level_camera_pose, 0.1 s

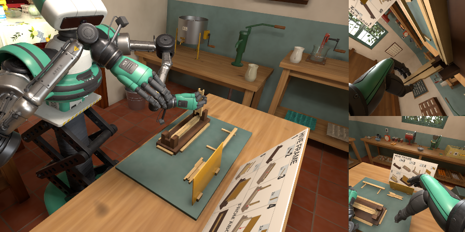R -43 296 576, 34 87 36, 82 -9 -57, 96, tips 15 -12 123, 21 106 124, 4 106 125, -13 107 122, -28 104 102. L 150 467 892, 59 -2 81, -81 0 59, 22, tips 15 -27 125, 24 -64 126, 7 -64 125, -11 -43 56, -22 -42 51. Base. Camera 629, 4 54 84, 100 -7 0
R489574394534587536582491443096t500500500i500500500m500500500r500500500l500500500 L538617473559498581419500559022t500500500i500500500m500500500r500500500l500500500 B500500500

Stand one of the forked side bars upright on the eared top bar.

L538617473559499581419500559007t502484495i499509497m500508497l501501500
